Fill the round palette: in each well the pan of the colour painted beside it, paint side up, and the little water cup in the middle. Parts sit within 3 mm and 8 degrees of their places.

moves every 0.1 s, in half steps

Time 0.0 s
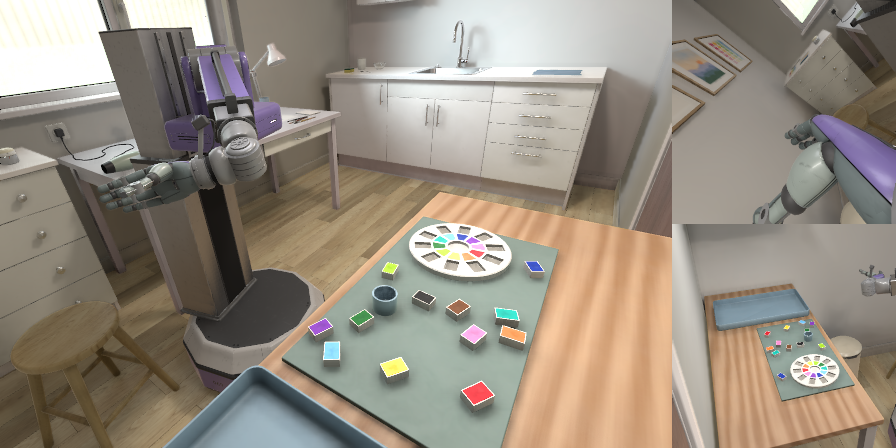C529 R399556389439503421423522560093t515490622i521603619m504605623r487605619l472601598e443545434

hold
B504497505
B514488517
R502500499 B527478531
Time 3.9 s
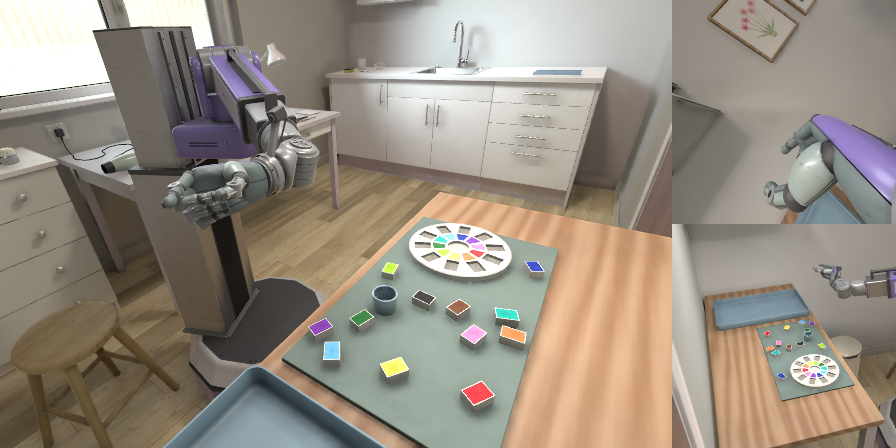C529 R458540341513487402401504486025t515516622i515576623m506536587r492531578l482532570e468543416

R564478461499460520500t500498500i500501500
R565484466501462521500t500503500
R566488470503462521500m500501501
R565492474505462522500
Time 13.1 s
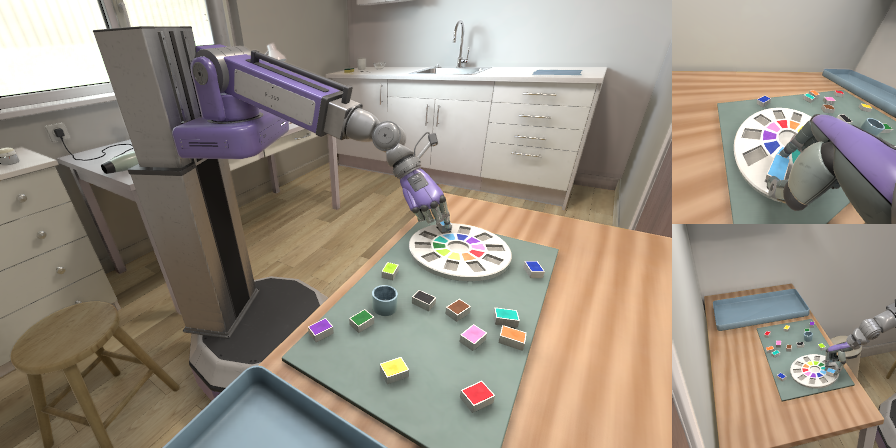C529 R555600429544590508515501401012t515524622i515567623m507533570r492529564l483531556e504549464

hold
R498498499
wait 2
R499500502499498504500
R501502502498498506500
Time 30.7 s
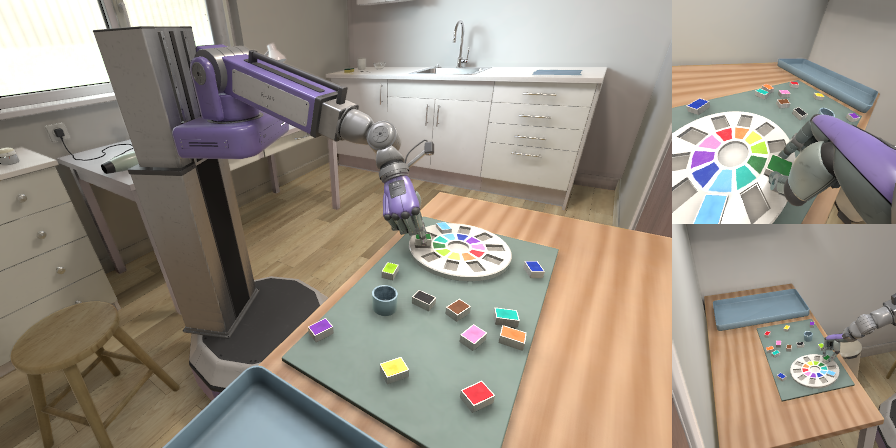C529 R539600414539592494482500402003t515530622i516564622m507532570r492528565l483531556e501548459

R500508500
R498506499
R498504499
R498502499
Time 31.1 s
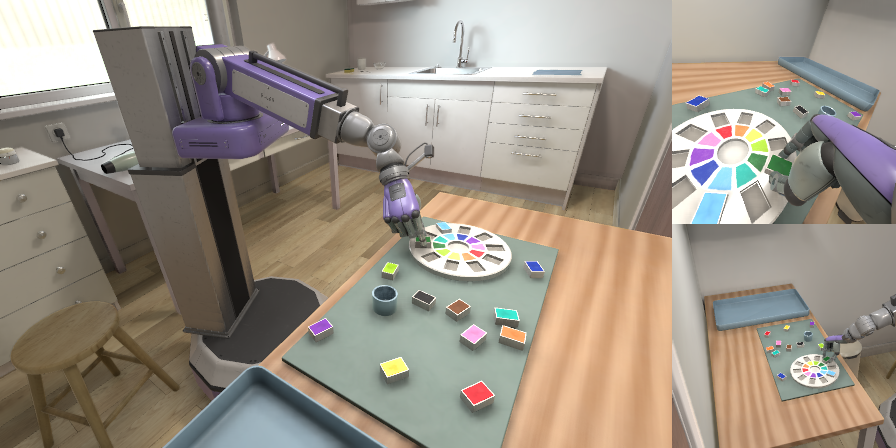C529 R539602414539592494483501402003t515530622i516564622m507532570r492528565l483531556e501549458

hold
hold
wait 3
R501498498
hold
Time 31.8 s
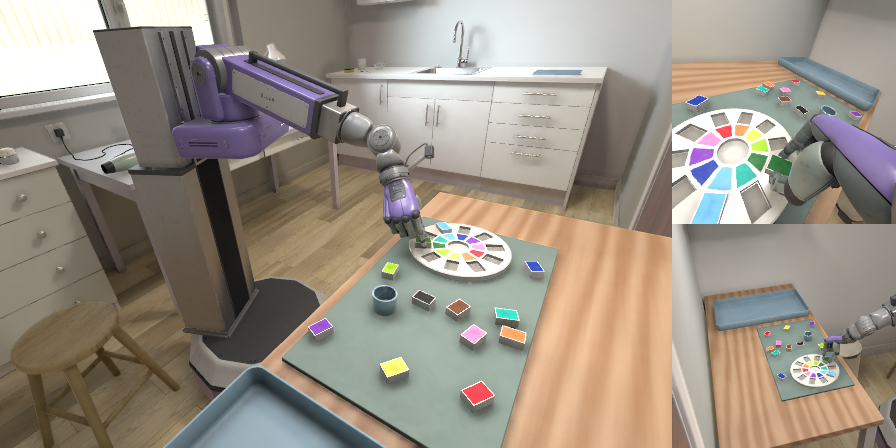C529 R539602414539592494483501402003t515530622i516564622m507532570r492528565l483531556e502550458

hold
R498498499
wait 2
Rt501506499i501494499r500500499
R500502500t501500500i500499500r500499500
Rt500499500i500501500r499500500
Rr500500499
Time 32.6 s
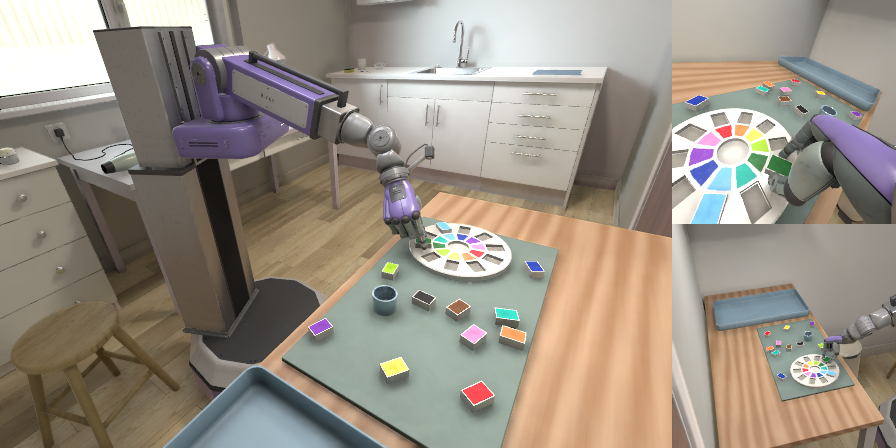C529 R540602413538592494483501402005t516528622i516566623m507532570r492528565l483531556e502550458

Rt500499500i500501500r500500499
Ri500501500
Rt500497500i500504500
Ri500503500
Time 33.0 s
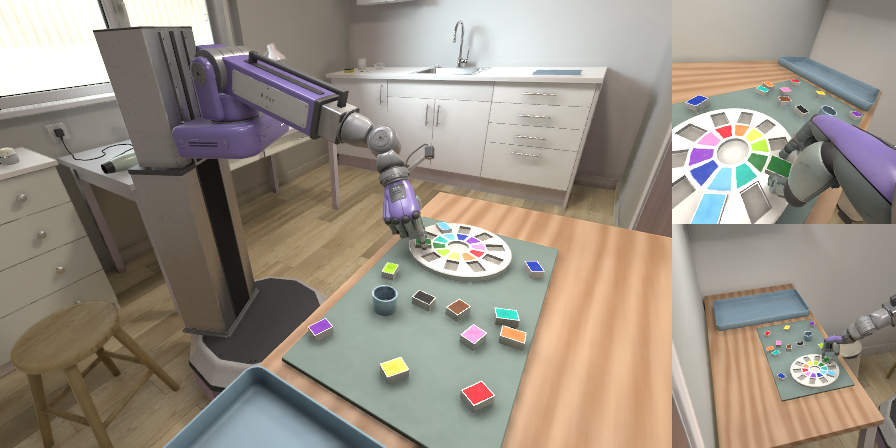C529 R540602413539592494483501402007t516527622i516567623m507532570r492528565l483531556e502550458

Rt500496500i500503500m500500504r500500503l500499504
Rm500501506r500501506l499500505
Ri499502500m500503509l500500506
R498492499m500503508r499503506l500501509
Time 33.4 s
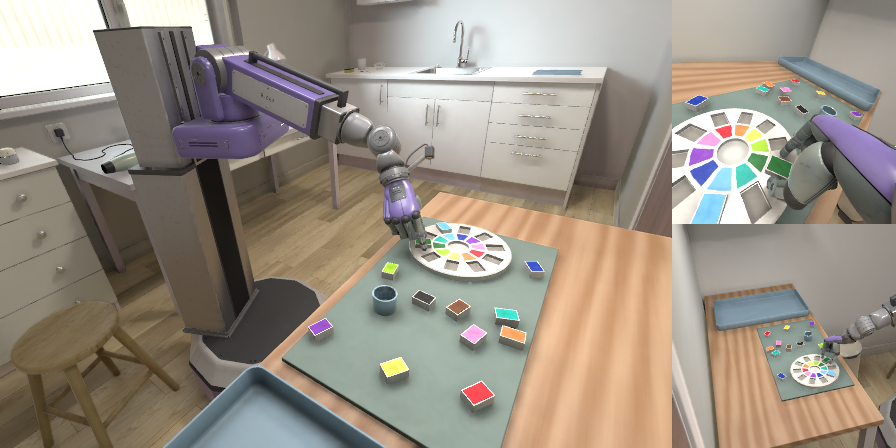C529 R540602413539592494483501402013t515524622i516571623m507534577r492529571l482531562e502550458

R499482498m500501505r499502507l500501509
R501470482499494498500i500501500m499501503r500502505
R503462459499486498500m499501503r500501503
R504466431501474498500m500501503l500501502
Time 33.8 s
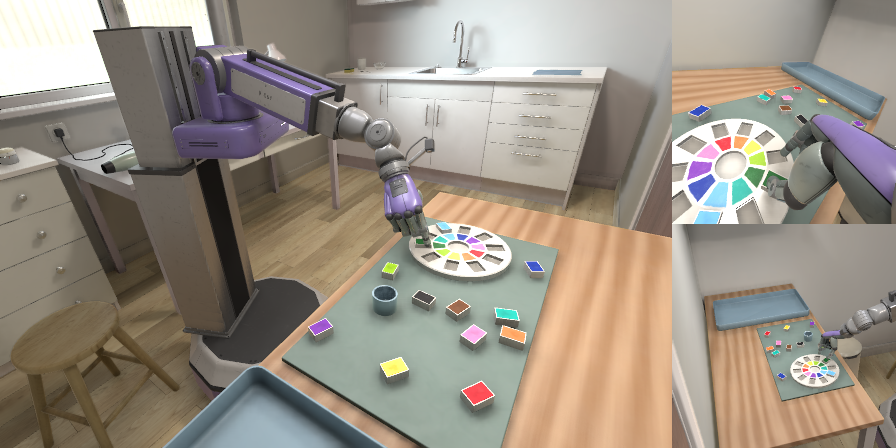C529 R540596408540592496489500401015t515524622i515572623m506535582r491531578l482532569e501546455

R506480406501466498500m500501503
R508492390501460496500m500501503
R508496384499460496500m500501503l500500501
R508498384499458496500
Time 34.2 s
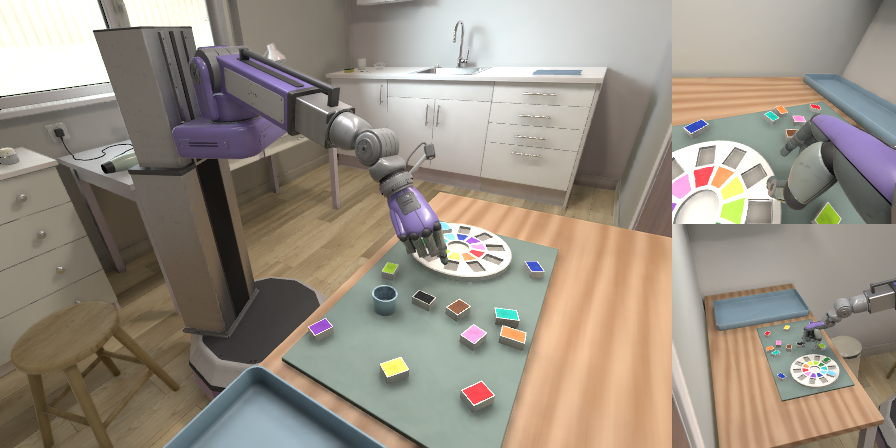C529 R542595387541591507515501401016t515524622i515572623m506536586r491532578l482532570e498544432

R507500386499458496500
R507500386499458496500
R510500385499458496500
R509506389501460496500
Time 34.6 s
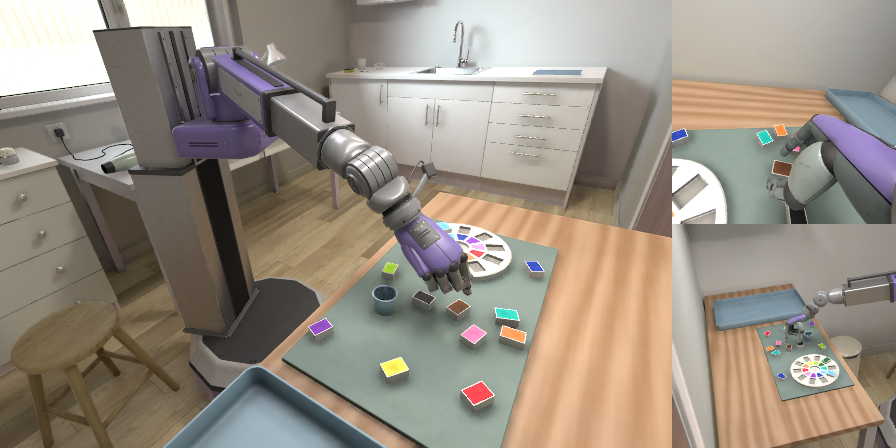C529 R543595368539590517540501408016t515524622i515572623m507536586r491532578l482532570e496546404

R508518390501462496500
R508524409501468498500
R505522435499476498500
R503514464499486498500
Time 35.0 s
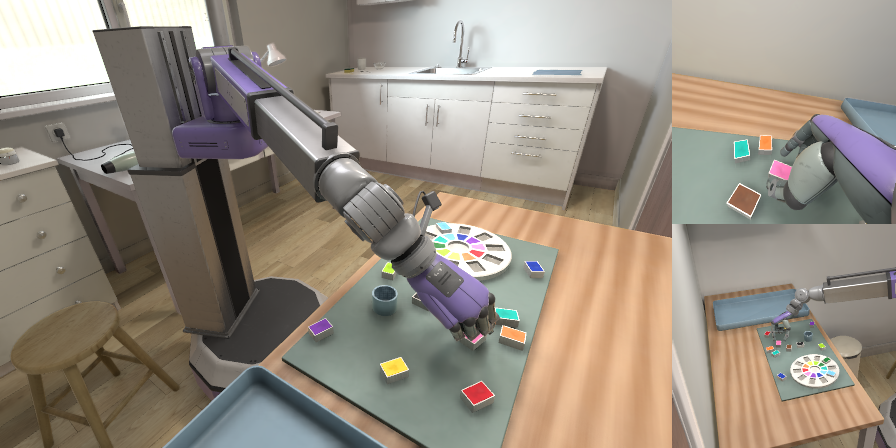C529 R545600349535590527560500420016t515524622i515572623m507536586r491532578l482532570e496550379

R500506485
R500500500500498500500
hold
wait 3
R499498502
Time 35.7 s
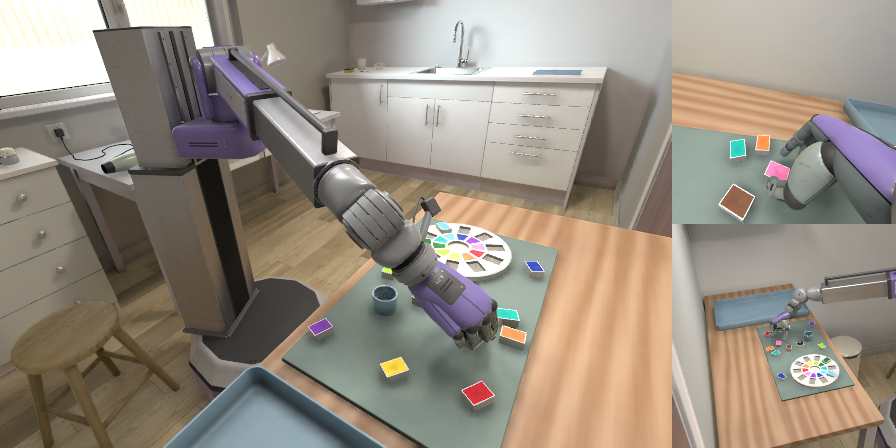C529 R545600348535589528561500421016t515524622i515572623m507536586r491532578l482532570e496551376

hold
hold
R499508502
R499518502
R499522502
